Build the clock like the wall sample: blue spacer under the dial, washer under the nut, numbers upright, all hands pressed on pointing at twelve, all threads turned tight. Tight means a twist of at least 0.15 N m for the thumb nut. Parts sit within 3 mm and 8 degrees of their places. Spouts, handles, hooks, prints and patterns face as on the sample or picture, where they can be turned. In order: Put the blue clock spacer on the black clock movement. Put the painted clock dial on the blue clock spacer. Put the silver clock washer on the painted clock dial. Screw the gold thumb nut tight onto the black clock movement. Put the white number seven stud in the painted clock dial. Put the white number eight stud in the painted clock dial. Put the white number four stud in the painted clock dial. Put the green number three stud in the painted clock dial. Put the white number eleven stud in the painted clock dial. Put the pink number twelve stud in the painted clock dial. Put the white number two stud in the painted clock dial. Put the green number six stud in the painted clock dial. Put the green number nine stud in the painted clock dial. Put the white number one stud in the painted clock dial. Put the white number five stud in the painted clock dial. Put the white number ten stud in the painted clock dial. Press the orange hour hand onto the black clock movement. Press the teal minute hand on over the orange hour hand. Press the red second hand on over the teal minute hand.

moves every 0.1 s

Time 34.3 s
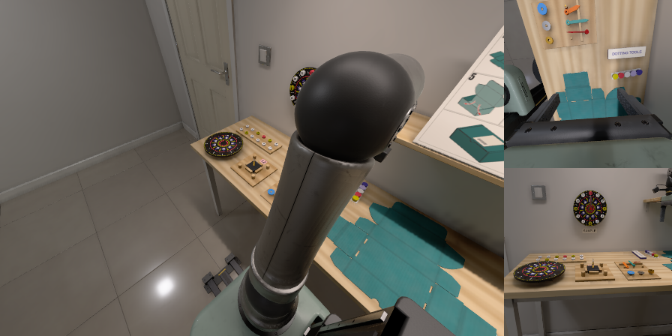C546 R583606351500600500576500564110e521518292

R500500500500500500460
R497500501500500500460
R491500503500500500460
R481501506500501500471
R470502510500503500500
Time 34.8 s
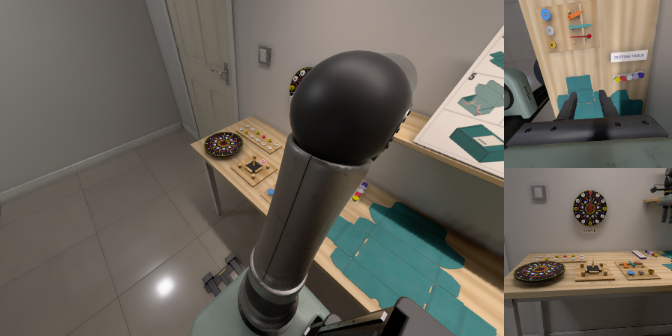C546 R579607353500600500577500564041e520518291

R462505514500506500500
R456508515500510500500
R454511516500515500500
R455513516500519500500
R458516515500521500500
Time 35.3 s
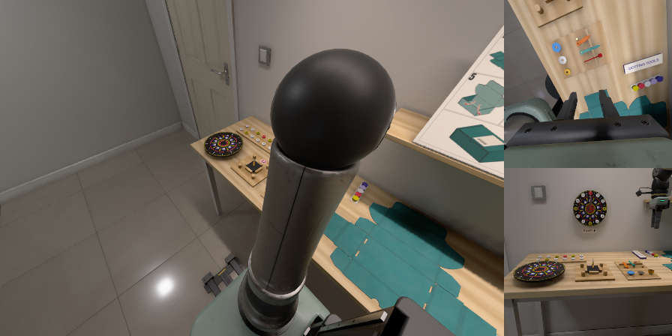C546 R553612362501600500591500541041e515517289

R461518513500522501500
R466519512500523501500
R469519511500524500500
R472520509500524500500
R475520508501524500500
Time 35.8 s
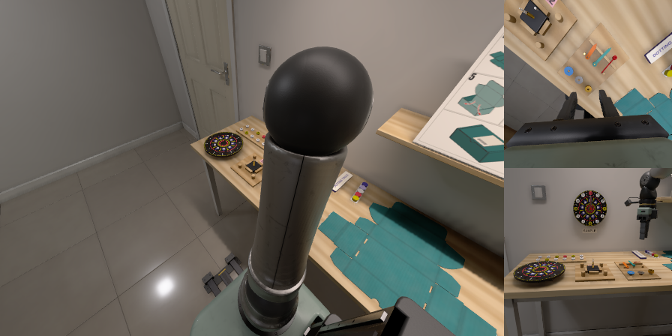C546 R536623369500600500600500497041e513518294

R477520508501524500500
R478521507500524501500
R481522507500524501500
R482522506500524500500
R483523506500524500500
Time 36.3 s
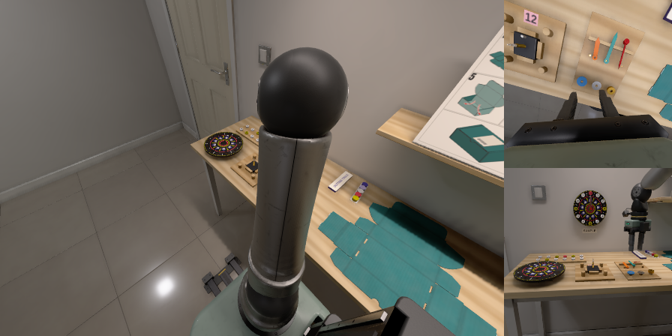C546 R524635373500600500588500453041e512520302

R484525506500524500500
R486526505501522500500
R489526504501518500500
R493522502500513500500
R496516501500507500500
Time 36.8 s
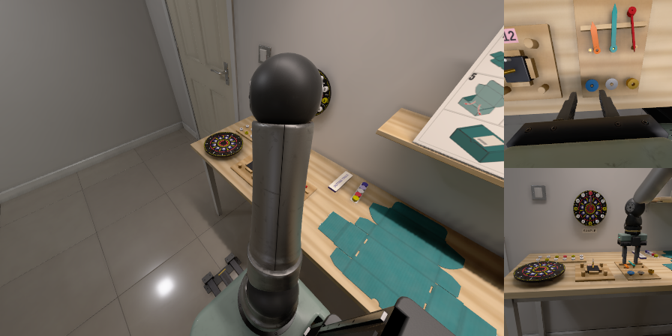C546 R518649375500600500567500426041e510524313

R498510500
R500506500
R500503500500500500500
hold
hold
R500500500500501500500
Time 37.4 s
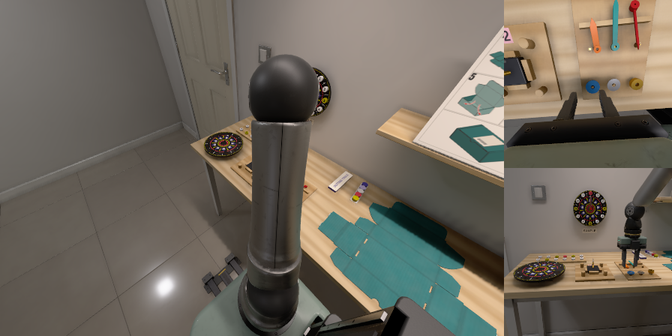C546 R518651375500600500566500425041e509525315

R501501500500504500500
R501503500500507500500
R502504499500511501500
R502505498500516500500
R503505498500518500500e501501503
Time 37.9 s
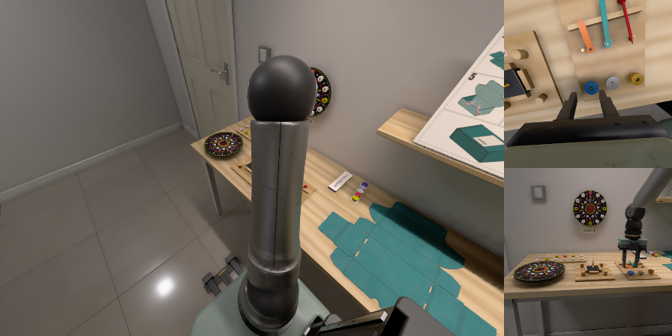C546 R519653374500600500552500415041e509525317

R502506498500517500500
R503506498500517500500
R501506498500518500500
R502506499500517500500
R502507499500516500500
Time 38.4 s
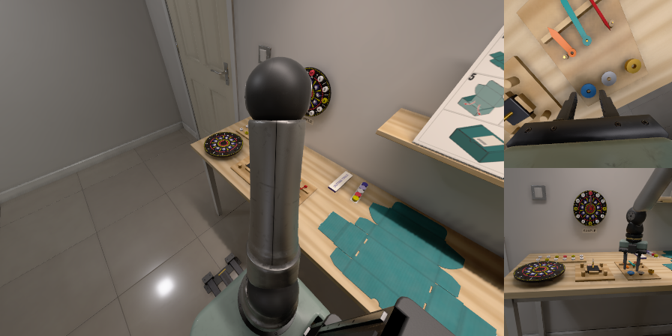C546 R520656374500600500521500402041e508526319

R502509499500510500500
R501510499500504500500
R500507500
R500503500500500500460
hold
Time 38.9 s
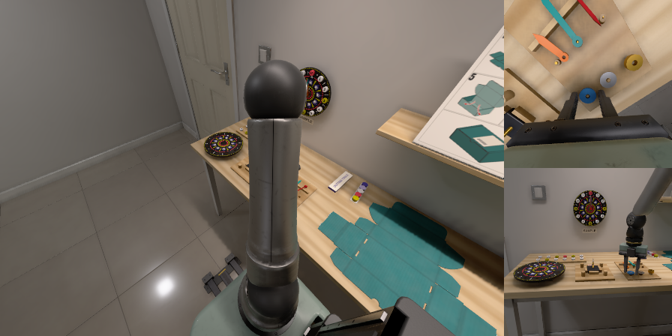C546 R521660373500600500511500401030e508528322

hold
hold
hold
R500495500
R499489500
R498480503500499500500
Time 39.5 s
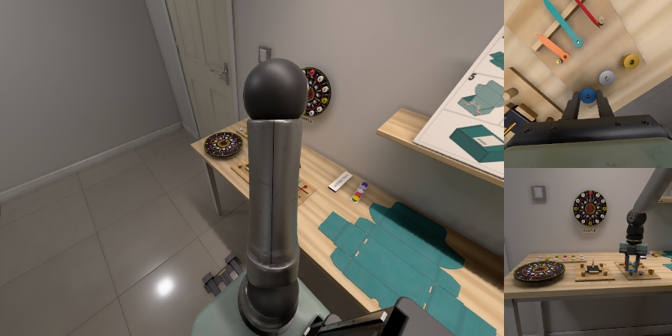C546 R520657373500600500511500401030e507527320

R497472508500496500500
R492467519500491500500
R486467530500487500500
R481474540500483500500
R479482544500480500500
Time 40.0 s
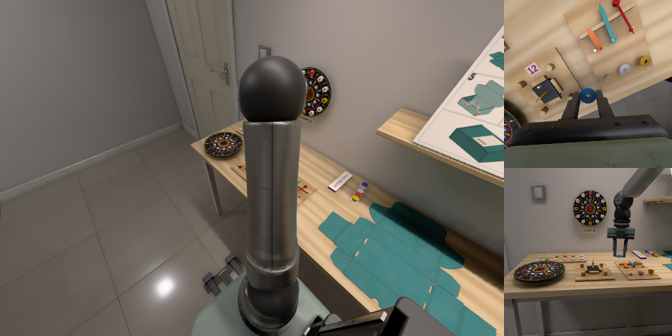C546 R513640389500600500534500406030e506525317

R477490547500479500500
R477495547500479500500
R480502542501482500500
R484507534501485500500
R490509522501490500500
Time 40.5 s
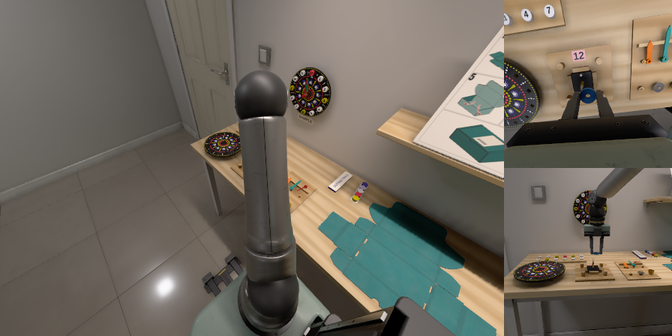C546 R503640411500600500564500423030e503535332

R495510512500495500500
R498508504500498501500
R499505501
hold
hold
hold
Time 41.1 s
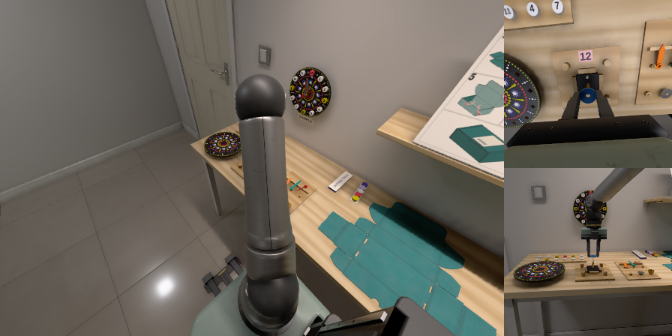C546 R502643413499600500566500425030e503537336

R501500500
hold
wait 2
R500505500501500499500
R500511500501500498500e501503503
R500512500
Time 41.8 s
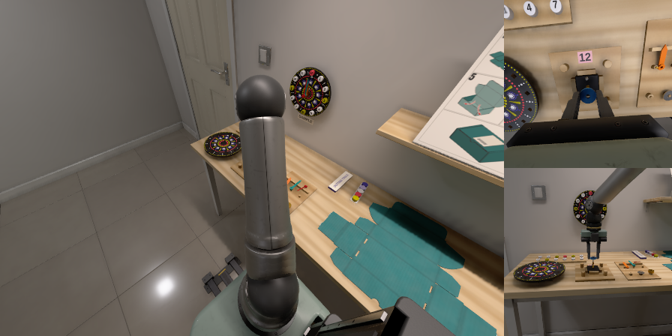C546 R503646413501600501566500425030e503538336

R501511501501500499500
R500508500501500499500
R500506500
R500505500
R500504500
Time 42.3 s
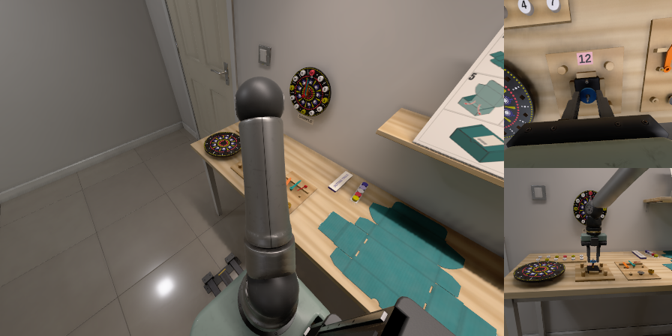C546 R503650413502600502566500425030e502539338

R500503499
hold
hold
R500502499498500499500
R500502499497500498500
R500502500500500499500
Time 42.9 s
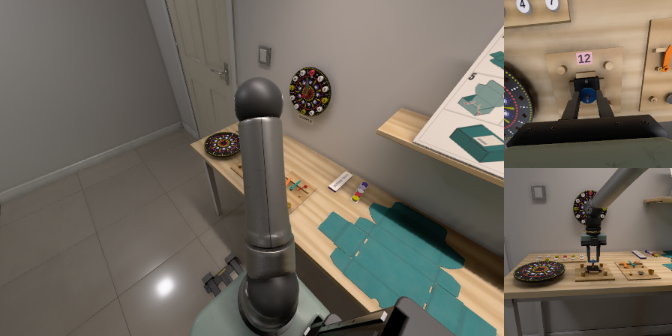C546 R503650413504600500566497425030e502540338

R500502500503500500500
R499502500502500502500
R499502500501500503500
R499501500499500503500
R499500500497500503500
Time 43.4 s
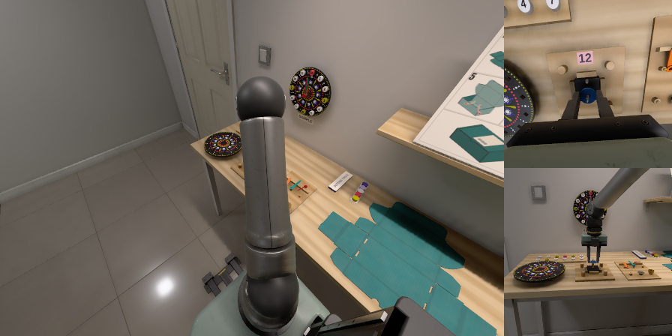C546 R502650413500600502566501425030e503539338

R500500500496499501500
R501500499496500498500
R501499499499500495500
R501500500501500495500
R500500501504500497500
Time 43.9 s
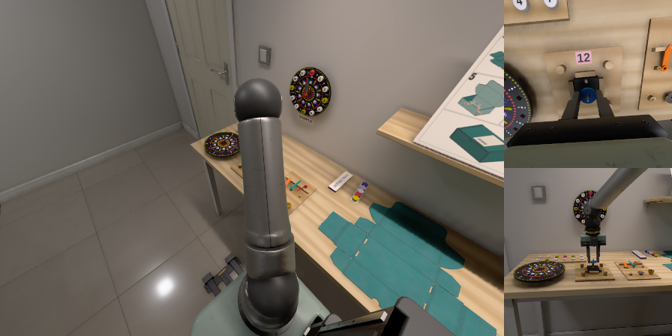C546 R503650413504600498566496425030e501540339

R501500501505500499500
R500500500502500502500
R499501500498500503500
R499501500498500502500
hold
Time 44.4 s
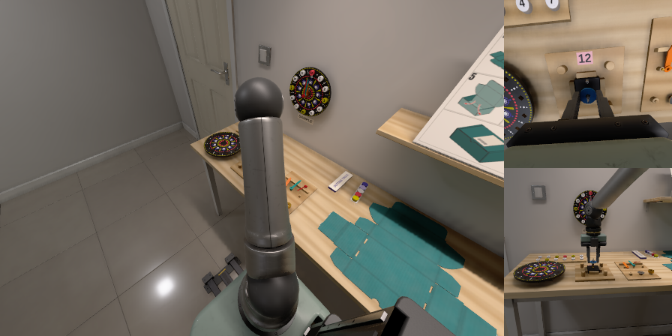C546 R502651413502600500566499425030e502540338

R500500500500500501500
hold
hold
R500503500
R500507500
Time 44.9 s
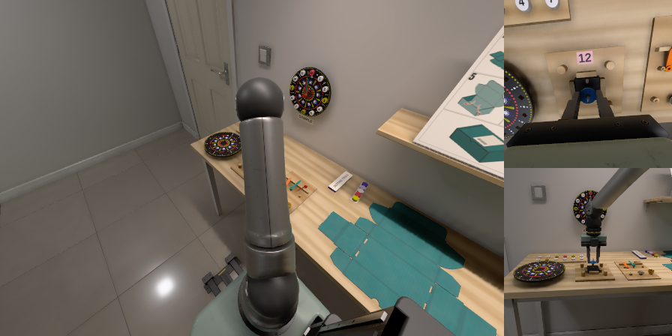C546 R502651413501600501566499425030e503540339

R500510500
R500511500500500501500
R500510500
R501508500500500501500
R500505500
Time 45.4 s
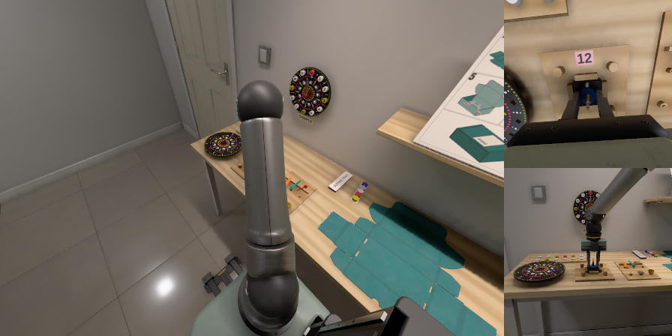C546 R503656413500600500566500425030e503542341

R500502500
hold
hold
R500500500
hold
R500500500500500500511
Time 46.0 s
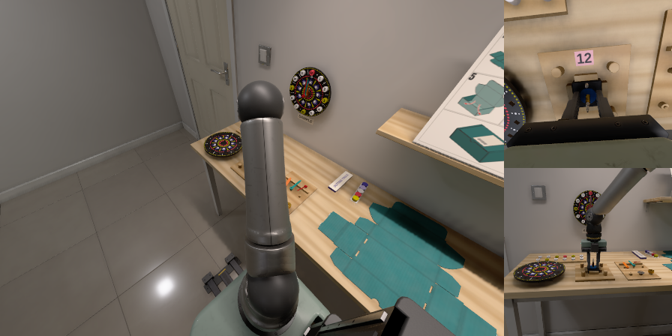C546 R502657413500600500566500425031e503542341

hold
hold
R500496500
R500490500
R499480500500499499500
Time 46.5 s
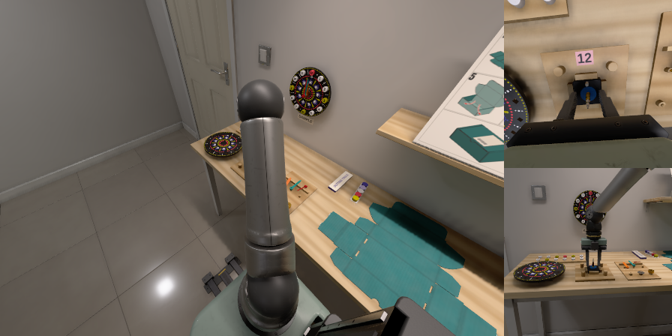C546 R502654413500600500566500425041e503541340

R499472500500498498500
R495472501501493492500
R490477502502487484500
R483483502503484480500
R481489503503483479500
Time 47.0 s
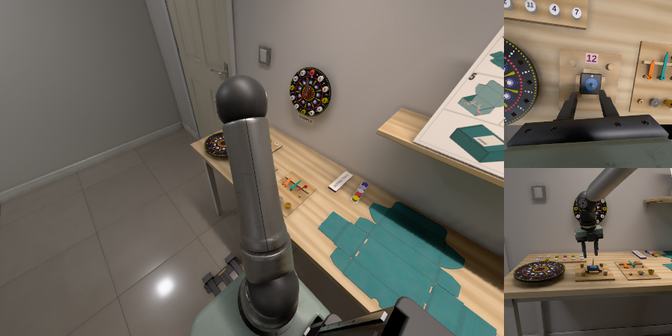C546 R497641414524597506578485440041e494537334

R479494504503482478500
R477497504503482478477
R476499504503482479500
R476501505503482479500
R475503506504482479500
